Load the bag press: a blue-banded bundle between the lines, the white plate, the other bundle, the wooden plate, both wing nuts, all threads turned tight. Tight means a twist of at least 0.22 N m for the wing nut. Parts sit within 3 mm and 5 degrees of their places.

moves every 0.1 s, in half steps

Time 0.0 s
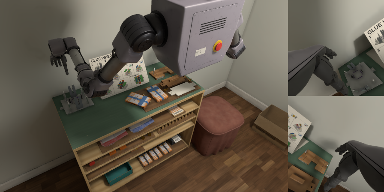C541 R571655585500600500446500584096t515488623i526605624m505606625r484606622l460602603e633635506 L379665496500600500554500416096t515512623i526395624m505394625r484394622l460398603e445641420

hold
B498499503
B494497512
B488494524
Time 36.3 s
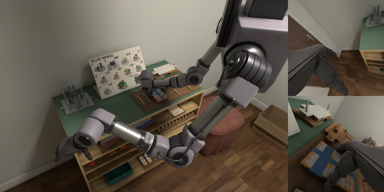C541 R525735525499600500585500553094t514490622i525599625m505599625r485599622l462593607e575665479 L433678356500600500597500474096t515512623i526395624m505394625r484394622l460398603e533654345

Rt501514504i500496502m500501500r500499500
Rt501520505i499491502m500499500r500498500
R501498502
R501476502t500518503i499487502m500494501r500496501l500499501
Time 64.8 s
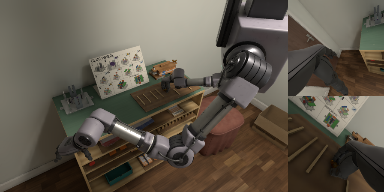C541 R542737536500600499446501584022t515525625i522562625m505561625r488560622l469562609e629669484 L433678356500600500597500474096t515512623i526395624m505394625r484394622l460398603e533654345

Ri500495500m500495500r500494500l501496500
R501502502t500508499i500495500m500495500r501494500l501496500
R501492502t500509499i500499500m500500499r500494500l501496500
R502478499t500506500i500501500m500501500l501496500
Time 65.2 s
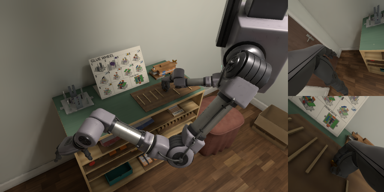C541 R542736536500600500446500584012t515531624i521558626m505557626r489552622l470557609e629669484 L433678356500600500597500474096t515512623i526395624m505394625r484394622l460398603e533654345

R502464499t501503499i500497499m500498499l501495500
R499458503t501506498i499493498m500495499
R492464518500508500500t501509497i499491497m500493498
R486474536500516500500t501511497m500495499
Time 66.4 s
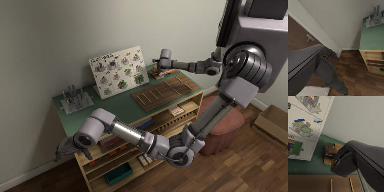C541 R530714570500600500490500600009t515533624i521557625m505556626r489551622l471552609e607666508 L433678356500600500597500474096t515512623i526395624m505394625r484394622l460398603e533654345

R463490583
R464498577500504500500
R474512555
R482518532
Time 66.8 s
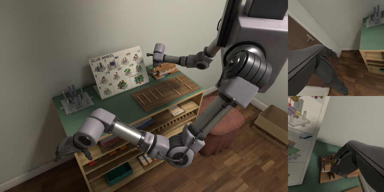C541 R523713586500600500496500600009t515533624i521557625m505556626r489551622l471552609e593661516 L433678356500600500597500474096t515512623i526395624m505394625r484394622l460398603e533654345

R491514512
hold
hold
hold
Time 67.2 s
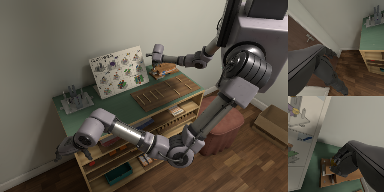C541 R521715587500600500496500600009t515533624i521557625m505556626r489551622l471552609e591660517 L433678356500600500597500474096t515512623i526395624m505394625r484394622l460398603e533654345

hold
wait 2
R501502502
R501504502
R501508502
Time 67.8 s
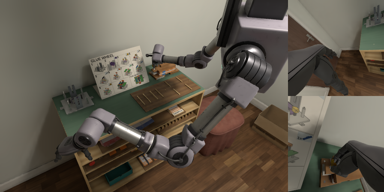C541 R522716587500600500496500600009t515533624i521557625m505556626r489551622l471552609e591660517 L433678356500600500597500474096t515512623i526395624m505394625r484394622l460398603e533654345

R500510500
R500510500t500511496
R500510500
R500512500
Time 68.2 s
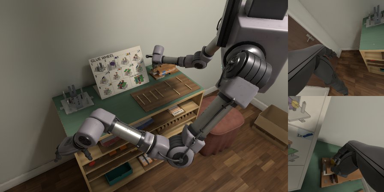C541 R522718588500600500496500600009t515533624i521557625m505556626r489551622l471552609e590660516 L433678356500600500597500474096t515512623i526395624m505394625r484394622l460398603e533654345

R500512500
R500510500
R500508500
R500500500
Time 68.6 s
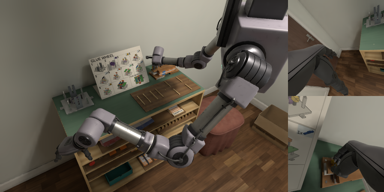C541 R522720588500600500496500600009t514532624i521557625m505556625r489551622l471552609e590660516 L433678356500600500597500474096t515512623i526395624m505394625r484394622l460398603e533654345

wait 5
R500500500t501510498i500495499
R500498500t500504499i500498499m500498499
Rt500499500i500500499m500501500
R500498500500498500500i500500499r500501500l500501500
R500494500500492500500t500499500i500501500m500501500r500502500
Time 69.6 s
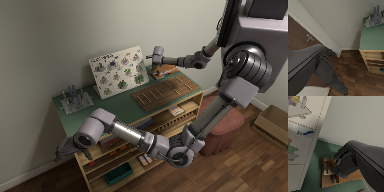C541 R522719588500600500495500600011t514531624i521558625m505557626r489551622l471552609e590660516 L433678356500600500597500474096t515512623i526395624m505394625r484394622l460398603e533654345

R500488500500484500500m500501500l500502500
R500482500500474500500t500498500i500502500m500502500r500503500l499503500
R500480500500468500500t500494500i501506500m500507500r499507500l498507500
R502482503500464500500t500491500i501510500m500512500r499514500l498510500
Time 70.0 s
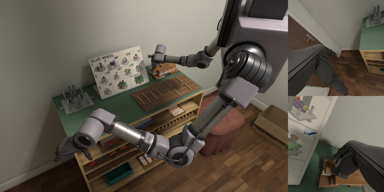C541 R522716588500600500480500598014t514530624i522560625m505559626r489553622l470554609e596660518 L433678356500600500597500474096t515512623i526395624m505394625r484394622l460398603e533654345

R505484509500464500500i501509500r499510500l497514500
R510488513500466500500t501497500r499511500
R511494514500470500500t501500500r499507500l498508500
R510496513500476500500
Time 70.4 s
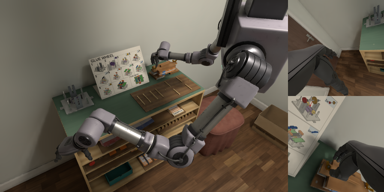C541 R523713590500600501453500588032t515522624i523570625m505570626r487569622l467569609e603658523 L433678356500600500597500474096t515512623i526395624m505394625r484394622l460398603e533654345

R508498509498482501500
R503498505
R501500502500498500500
hold
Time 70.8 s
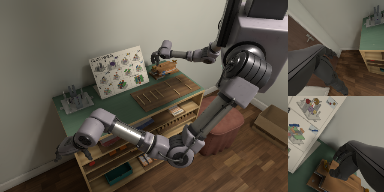C541 R524713591500600500446500584032t515523624i523570625m505570626r487571622l467571609e606657526 L433678356500600500597500474096t515512623i526395624m505394625r484394622l460398603e533654345

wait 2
R500500500
Rt504502501i500505501m500501500
Rt527515498i502520501m500512503r500505501l500501500
Rt547535486i504545493m500534503r498524502l498510500
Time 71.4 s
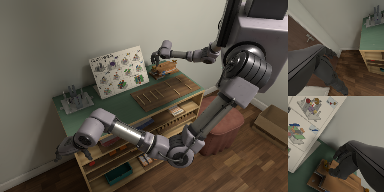C541 R524713591500600500446500584033t518524625i523573625m505571626r487571622l467571609e606657526 L433678356500600500597500474096t515512623i526395624m505394625r484394622l460398603e533654345

Rt547553469i507562476m500564490r496546496l494527494
Rt521561457i505547476m500562480r494557483l492537486
Rt495549463m500546475r495548475l492535481
Rt486528479i501509492
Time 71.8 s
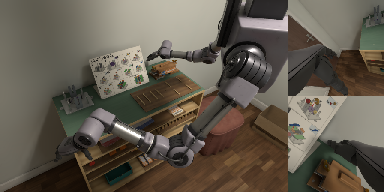C541 R524713591500600500446500584034t569592583i530637603m505644611r481632609l459609597e606657526 L433678356500600500597500474096t515512623i526395624m505394625r484394622l460398603e533654345

Rt492508496i500500501m500507494r499510491l498508493
Rt497494506i497478518m500480514r501494505l500501499
Rt493479512i494445528m500431519r505455521l504483510
Rt482466510i492424521m500401487r508412503l512442509
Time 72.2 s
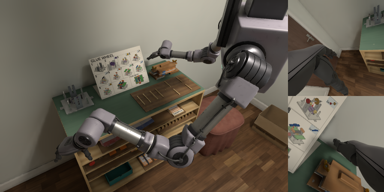C541 R524713591500600500446500584011t558594583i527617619m505624622r482629611l458613593e606657525 L433678356500600500597500474096t515512623i526395624m505394625r484394622l460398603e533654345

Rt470456501i494435507m500419458r507412464l516424479
Rt470462494m500461456r504446446l511444461
Rt480478494l504478462
Rt492491496m500498493
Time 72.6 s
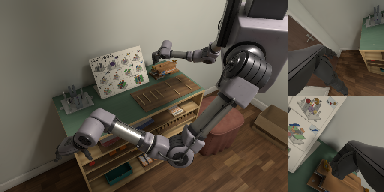C541 R524713591500600500446500584000t529550586i521554627m505544581r489541573l473539570e606657526 L433678356500600500597500474096t515512623i526395624m505394625r484394622l460398603e533654345

Rt496498498i500497499m500500495
R501504502t498498499i500497499l500500498
R503510501t498498498i500495498
R503512501m500500499l500500499
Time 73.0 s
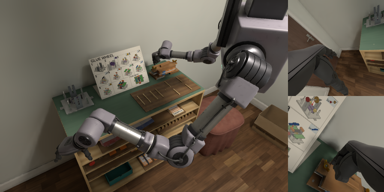C541 R525714592500600500446500584000t521545581i521549625m505543575r489540566l473538560e606657525 L433678356500600500597500474096t515512623i526395624m505394625r484394622l460398603e533654345

R503514501
R503514501
R503514501
R504514502
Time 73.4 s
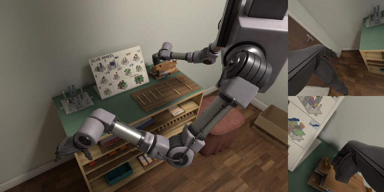C541 R525717592500600500446500584000t521545580i520547624m505543575r489540566l473538560e605657524 L433678356500600500597500474096t515512623i526395624m505394625r484394622l460398603e533654345

R502514503
R505510497
R511504487
R513502478
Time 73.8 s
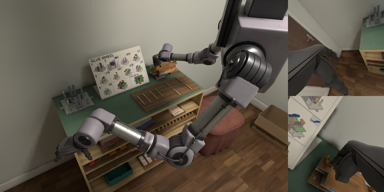C541 R526719591500600500446500584000t521545580i520547624m505543575r489540566l473538560e606658524 L433678356500600500597500474096t515512623i526395624m505394625r484394622l460398603e533654345

R510500473
R496500470i500503502
R481502467i500503501
R467502476i500501500
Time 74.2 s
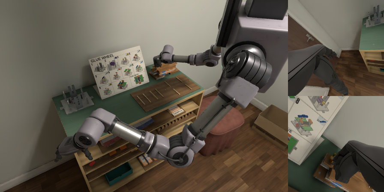C541 R527719585500600500446500584000t521545580i521550626m505543575r489540566l473538560e608660521 L433679356500600500597500474096t515512623i526395624m505394625r484394622l460398603e533654345

R455500494i500496499
R460500515
R474502531i500501500
R495502538
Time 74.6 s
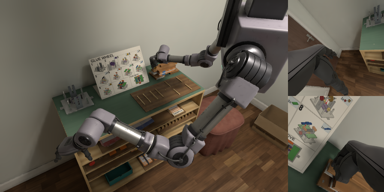C541 R520719586500600500446500584000t521544580i520542623m505543575r489540566l473538560e599659520 L433678356500600500597500474096t515512623i526395624m505394625r484394622l460398603e533654345

R515500537i500505502
R532500527i500505502
R543500509
R539502488i500502501
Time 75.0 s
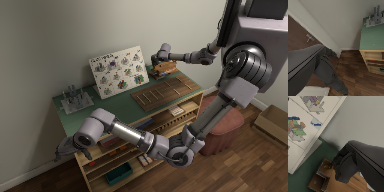C541 R524719592500600500446500584000t521544580i521549625m505543575r489540566l473538560e603658524 L433678356500600500597500474096t515512623i526395624m505394625r484394622l460398603e533654345

R529502471i500499500
R510502462i500496499
R491504461
R471504471
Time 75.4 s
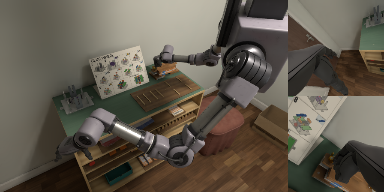C541 R527720586501600501447500585000t521544580i521550626m505543575r489540566l473538560e609660521 L433679357500600500597500474096t515512623i526395624m505394625r484394622l460398603e533654345

R456502484i500496498
R456500505i500497499
R468500524i500499500
R486500536i500504502
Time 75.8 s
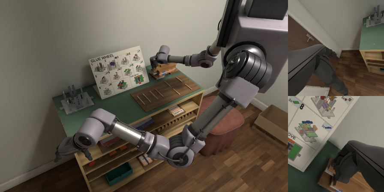C541 R520720586500600500446500584000t521544580i520542622m505543575r489540566l473538560e600660520 L433678356500600500597500474096t515512623i526395624m505394625r484394622l460398603e533654345

R507498540i500505502
R526500531
R541500518i500504501
R542500496
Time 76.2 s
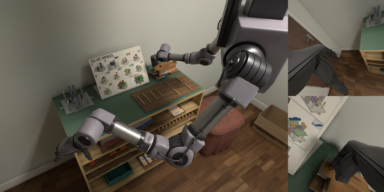C541 R523720592500600500446500584000t521544580i520547625m505543575r489540566l473538560e602658523 L433678356500600500597500474096t515512623i526395624m505394625r484394622l460398603e533654345

R535502477
R516504465
R497502460
R478502467
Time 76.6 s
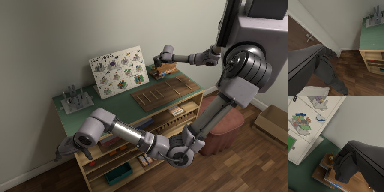C541 R527720586500600500446500584000t521544580i520548625m505543575r489540566l473538560e609659521 L433678356500600500597500474096t515512623i526395624m505394625r484394622l460398603e533654345

R463500480
R459500501
R463502520i500502501
R478500534i500502501
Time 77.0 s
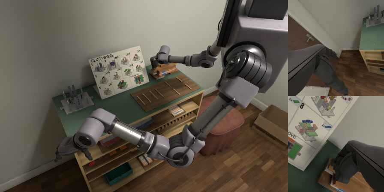C541 R520720586500600500446500584000t521544580i520544623m505543575r489540566l473538560e600660520 L433678356500600500597500474096t515512623i526395624m505394625r484394622l460398603e533654345

R500500539i500504501
R520500534i500505502
R537500522
R541500503i500505502
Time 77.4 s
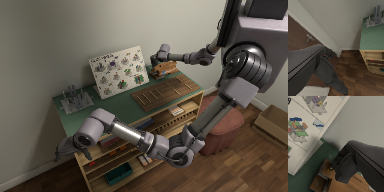C541 R522720592500600500446500584000t521544580i520548625m505543575r489540566l473538560e601658523 L433678356500600500597500474096t515512623i526395624m505394625r484394622l460398603e533654345

R539502484
R523502468i500499500
R503502461
R483502464i500497499
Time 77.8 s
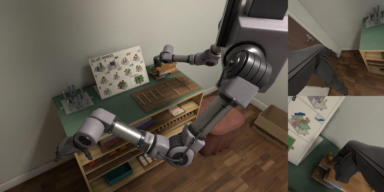C541 R528720588500600500446500584000t521544580i521553627m505543575r489540566l473538560e609659522 L433678356500600500597500474096t515512623i526395624m505394625r484394622l460398603e533654345

R464502475
R452500489i500498499
R456500512i500498499
R471500529i500499500
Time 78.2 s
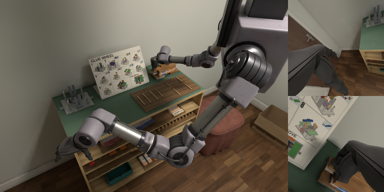C541 R521721585500600500446500584000t521544580i520544623m505543575r489540566l473538560e601660519 L433678356500600500597500474096t515512623i526395624m505394625r484394622l460398603e533654345

R491500540
R514498538
R531500526i500504501
R538500512i500504501
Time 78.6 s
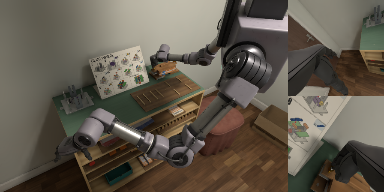C541 R521720591500600500446500584000t521544580i520545624m505543575r489540566l473538560e600658523 L433678356500600500597500474096t515512623i526395624m505394625r484394622l460398603e533654345

R534500498
R523500491i500503501
R512502493i500503501
hold
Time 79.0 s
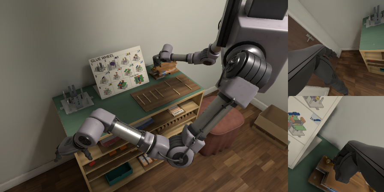C541 R526720591500600500446500584000t521544580i521548625m505543575r489540566l473538560e606658523 L433678356500600500597500474096t515512623i526395624m505394625r484394622l460398603e533654345

Ri500501500
Ri500499500
R498490501
R496468505
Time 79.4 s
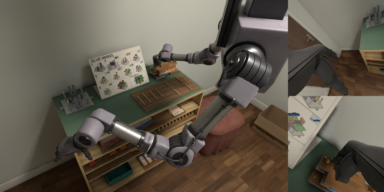C541 R526720591500600500446500584000t521544580i521550625m505543575r489540566l473538560e606658524 L433678356500600500597500474096t515512623i526395624m505394625r484394622l460398603e533654345

R513460518i500498499
R549470539i500498499
R578486553
R589494559i500499500
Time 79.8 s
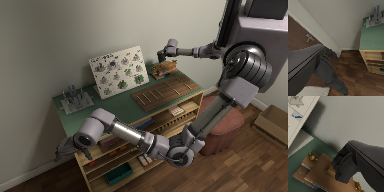C541 R538713600500600500446500584000t521544580i520547624m505543575r489540566l473538560e616652532 L433678356500600500597500474096t515512623i526395624m505394625r484394622l460398603e533654345

R588498557i500498500
R588500557i500499500
R591500560i500501500
R591500560
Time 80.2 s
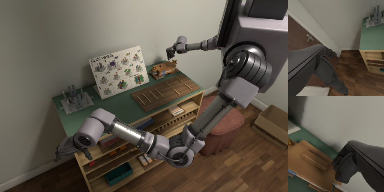C541 R558713613500600500446500584000t521544580i520546624m505543575r489540566l473538560e629640541 L433678356500600500597500474096t515512623i526395624m505394625r484394622l460398603e533654345

R580502552
R565510543
R545520529i500502501
R523532514
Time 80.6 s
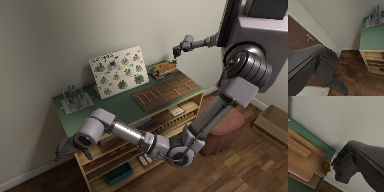C541 R570715621500600500446500584000t521544580i520546624m505543575r489540566l473538560e633634544 L433678356500600500597500474096t515512623i526395624m505394625r484394622l460398603e533654345

R509530499
R512514488
R517502481
R515500475
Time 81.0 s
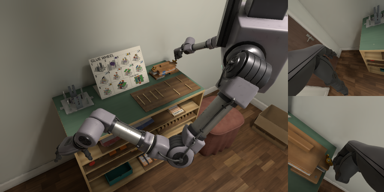C541 R573719619500600500446500584000t521544580i520548625m505543575r489540566l473538560e634636542 L433678356500600500597500474096t515512623i526395624m505394625r484394622l460398603e533654345

R502502468
R486502464i500498499
R471502471i500497499
R460502487
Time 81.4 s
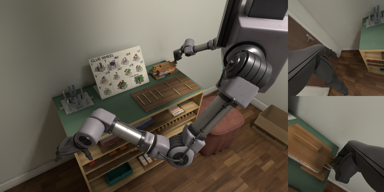C541 R570719613500600500446500584000t521544580i520545624m505543575r489540566l473538560e637636541 L433679356500600500597500474096t515512623i526395624m505394625r484394622l460398603e533654345

R458502508
R467502527
R485502534i500503501
R506500538
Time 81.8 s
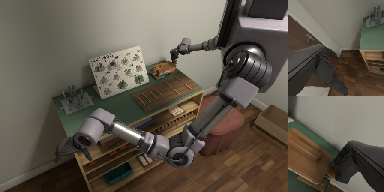C541 R565720618500600500446500584000t521544580i520544623m505543575r489540566l473538560e629640541 L433678356500600500597500474096t515512623i526395624m505394625r484394622l460398603e533654345

R527500530i500503501
R540500516
R544500495i500503501
R534500475i500503501
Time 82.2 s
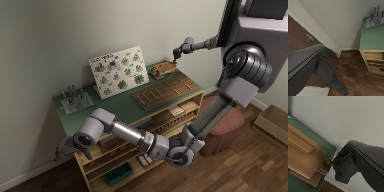C541 R572719620500600500446500584000t521544580i521549625m505543575r489540566l473538560e632637542 L433678356500600500597500474096t515512623i526395624m505394625r484394622l460398603e533654345

R515502463
R493502460
R476502468i500498499
R457502482i500498499
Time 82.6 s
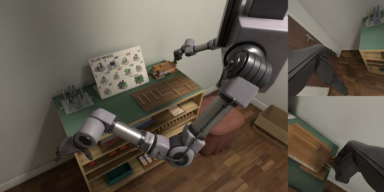C541 R571720613501600500447500585000t521544580i520546624m505543575r489540566l473538560e637636541 L433679356500600500597500474096t515512623i526395624m505394625r484394622l460398603e533654345

R455502503
R466500525i500502501
R484500535i500502501
R503500540
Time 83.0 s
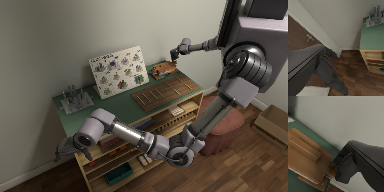C541 R565720618500600500446500584000t521544580i520544624m505543575r489540566l473538560e629640541 L433678356500600500597500474096t515512623i526395624m505394625r484394622l460398603e533654345

R524500532i500504501
R540500516i500505502
R543500498
R536500479i500504501
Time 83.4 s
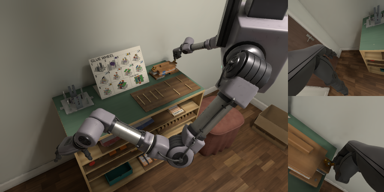C541 R572720620500600500446500584000t521544580i521551626m505543575r489540566l473538560e631637542 L433678356500600500597500474096t515512623i526395624m505394625r484394622l460398603e533654345

R518502464i500499500
R499502459
R478504467
R457504479
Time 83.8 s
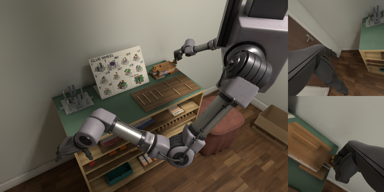C541 R571720614501600500447500585000t521544580i520548625m505543575r489540566l473538560e637636541 L434679357500600500597500474096t515512623i526395624m505394625r484394622l460398603e533654345

R453500500i500498499
R461500521i500499500
R480502533i500501500
R502500538
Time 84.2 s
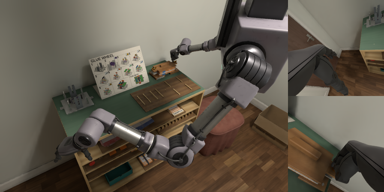C541 R564720618500600500446500584000t521544580i520542622m505543575r489540566l473538560e629640540 L433678356500600500597500474096t515512623i526395624m505394625r484394622l460398603e533654345

R524500532i500503501
R539500519i500503502
R544500499i500503502
R539500479i500502501
